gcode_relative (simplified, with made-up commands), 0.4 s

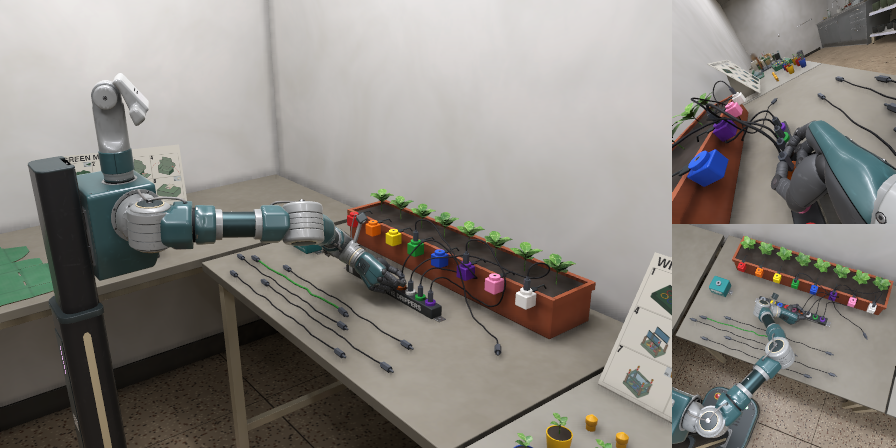R 687 -288 49, 76 -43 -48, -50 -86 -3, 0, tips 21 38 104, 19 60 108, 6 45 62, -10 44 55, -22 42 51. Base. Camera -351 -1553 836, 51 78 -35, 83 -56 -4

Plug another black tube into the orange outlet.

G91 G1 X2.2 Y3.3 Z-10.0
M100 (thumb) -1.4 0.4 -0.2
